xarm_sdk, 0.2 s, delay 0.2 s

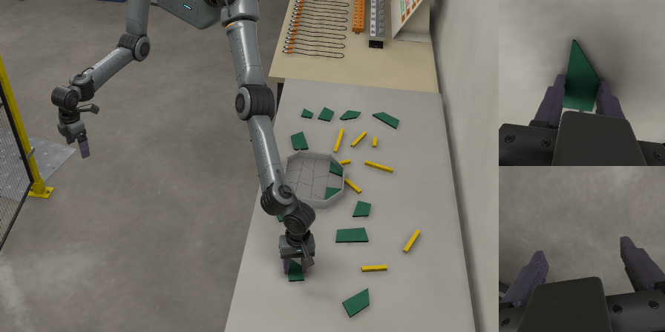R 491 -101 59, 0 0 -100, 0 -100 0, 94. L 281 765 18, -1 0 -100, -80 60 0, 41. Base. Camera 1068 1421 1301, -51 -55 -66, -74 67 1
right.set_servo_cartesian([490.9, -100.8, 59.2, 180.0, 0.0, 0.0])
right.set_gripper_position(850)
left.set_servo_cartesian([280.7, 764.6, 17.7, 179.7, -0.2, -127.2])
left.set_gripper_position(375)
base.move(0.0, 0.0, 0.0)

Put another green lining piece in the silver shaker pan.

left.set_servo_cartesian([280.3, 764.2, 62.6, 179.8, -0.2, -127.2])
left.set_gripper_position(286)
